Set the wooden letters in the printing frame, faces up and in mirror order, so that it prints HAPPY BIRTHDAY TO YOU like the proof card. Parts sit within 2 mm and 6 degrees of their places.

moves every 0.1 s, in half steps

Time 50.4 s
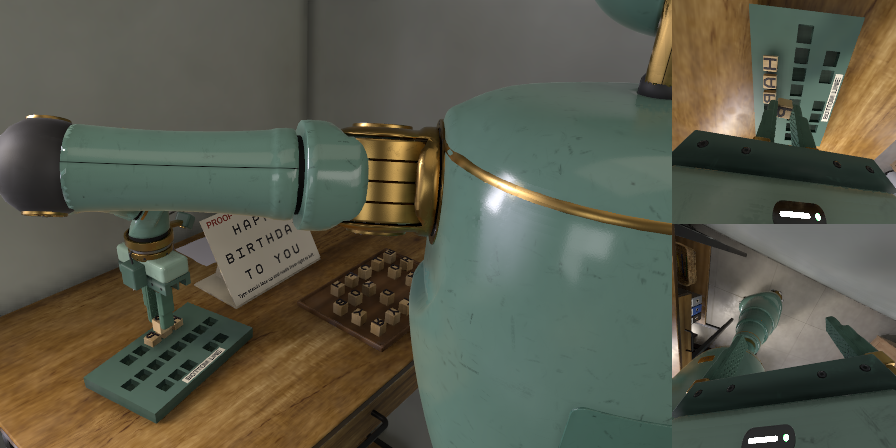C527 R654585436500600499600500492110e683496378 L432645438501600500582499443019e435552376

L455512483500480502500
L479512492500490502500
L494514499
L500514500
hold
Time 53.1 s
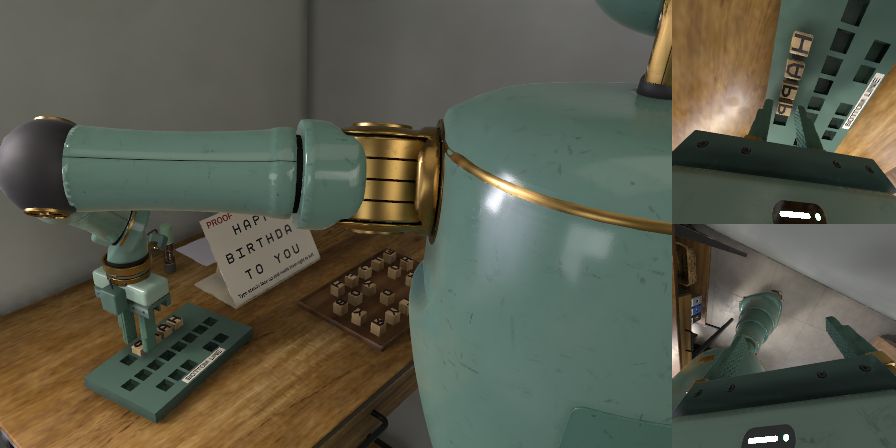C527 R654585436500600499600500492110e683496378 L426652436500600500588500452031e434553378

L529460508500486500500e502498478
L560464518500472500500
L590470528500458500500
L609480534500448500500
L617486538500446498500
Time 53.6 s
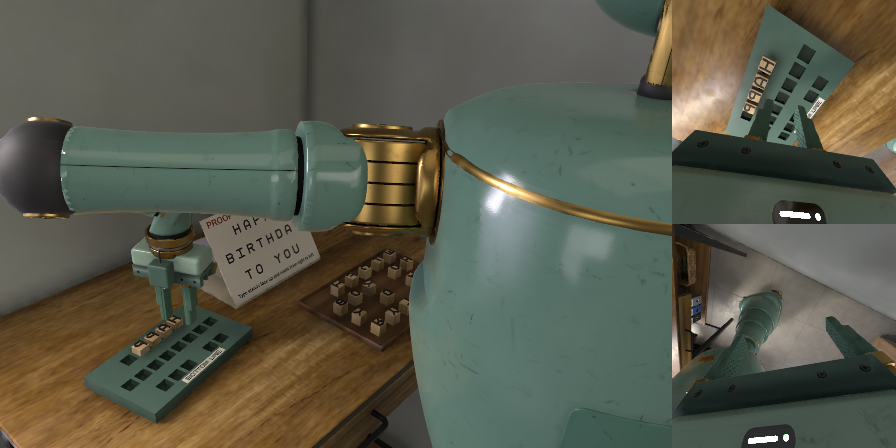C527 R654585436500600499600500492110e682496378 L444643441499600500598501480031e434554378

L619492538498444498500
L619498538498444500500
L619500538500444500500
L619500536500442498500
L619504536500442498500
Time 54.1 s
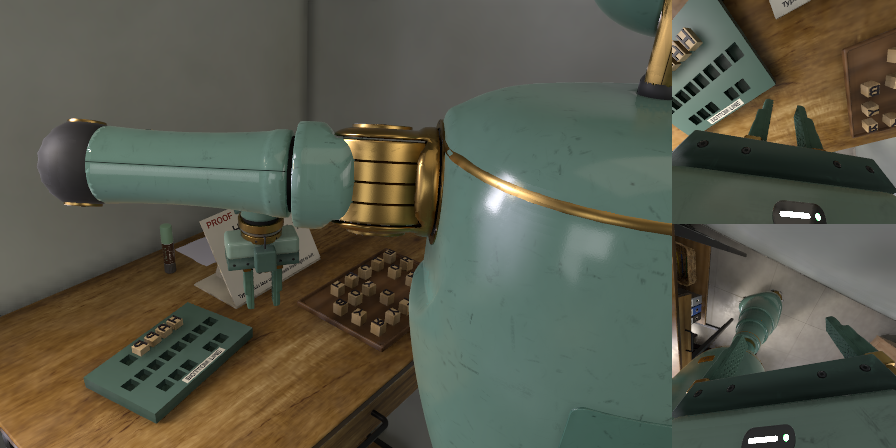C527 R654585436500600499600500492110e682496378 L476642452500600500595500532031e435560399

L617508538500444500500
L617512538500444500500e543534613
L615516537500444498500
L602516533500452498500
L583516525500462500500
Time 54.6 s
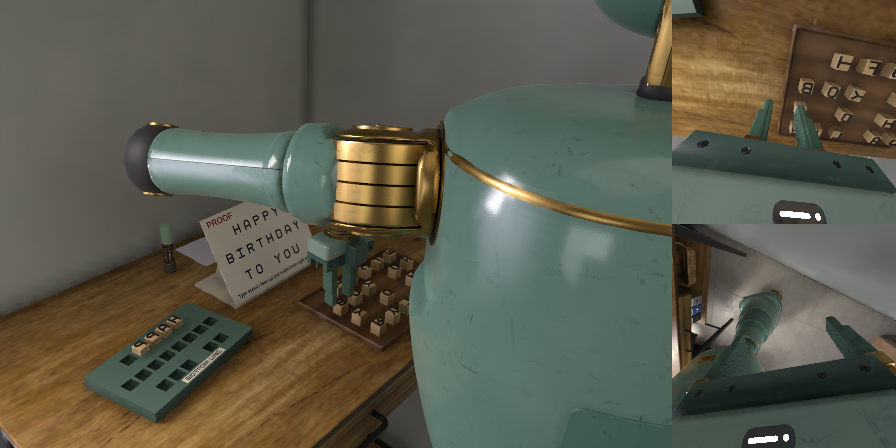C527 R654585436500600499600500492110e682496378 L507646462500600500567500574031e447570427

L550516514500476500500
L523516507502488498500
L506516501
L500514500
L498510500500500500500
